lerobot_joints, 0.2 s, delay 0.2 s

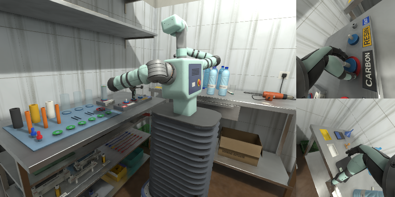R joints 110 139 -80 135 -140 119 -146, 269 -506 313, 0 0 -100, 50 -87 1, 81, tips 13 -10 103, 18 89 104, 3 90 105. L joints 74 24 -69 88 68 -68 56, 503 -84 49, 0 0 -100, -70 71 0, 53, tips 12 -6 105, 20 -72 105, 5 -71 105. Torso joints 251. Base. Camera -337 857 393, 56 -78 -26, -81 -59 3
{"right_j1.pos": 110.1, "right_j2.pos": 138.7, "right_j3.pos": -80.1, "right_j4.pos": 135.1, "right_j5.pos": -140.3, "right_j6.pos": 119.2, "right_j7.pos": -145.7, "right_grip.pos": 100, "right_thumb_x.pos": 12.6, "right_thumb_y.pos": -10.4, "right_thumb_z.pos": 103.3, "right_index_x.pos": 17.8, "right_index_y.pos": 89.0, "right_index_z.pos": 104.3, "right_middle_x.pos": 3.4, "right_middle_y.pos": 89.6, "right_middle_z.pos": 105.3, "left_j1.pos": 74.3, "left_j2.pos": 24.3, "left_j3.pos": -69.4, "left_j4.pos": 88.4, "left_j5.pos": 67.9, "left_j6.pos": -67.9, "left_j7.pos": 56.1, "left_grip.pos": 65, "left_thumb_x.pos": 12.4, "left_thumb_y.pos": -6.4, "left_thumb_z.pos": 104.9, "left_index_x.pos": 19.9, "left_index_y.pos": -72.1, "left_index_z.pos": 105.2, "left_middle_x.pos": 5.4, "left_middle_y.pos": -71.3, "left_middle_z.pos": 105.4, "t1.pos": 251.3, "forward.pos": 0.0, "left.pos": 0.0, "turn_left.pos": 0.0}

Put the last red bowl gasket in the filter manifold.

{"right_j1.pos": 110.1, "right_j2.pos": 138.9, "right_j3.pos": -79.9, "right_j4.pos": 135.3, "right_j5.pos": -140.2, "right_j6.pos": 119.4, "right_j7.pos": -145.8, "right_grip.pos": 100, "right_thumb_x.pos": 12.6, "right_thumb_y.pos": -10.3, "right_thumb_z.pos": 103.3, "right_index_x.pos": 17.8, "right_index_y.pos": 89.0, "right_index_z.pos": 104.3, "right_middle_x.pos": 3.4, "right_middle_y.pos": 89.6, "right_middle_z.pos": 105.3, "left_j1.pos": 77.1, "left_j2.pos": 28.6, "left_j3.pos": -67.1, "left_j4.pos": 92.9, "left_j5.pos": 73.6, "left_j6.pos": -71.6, "left_j7.pos": 56.8, "left_grip.pos": 100, "left_thumb_x.pos": 12.5, "left_thumb_y.pos": 7.5, "left_thumb_z.pos": 103.8, "left_index_x.pos": 20.0, "left_index_y.pos": -85.7, "left_index_z.pos": 105.3, "left_middle_x.pos": 5.4, "left_middle_y.pos": -86.9, "left_middle_z.pos": 105.0, "t1.pos": 251.5, "forward.pos": 0.1, "left.pos": -0.1, "turn_left.pos": 0.0}
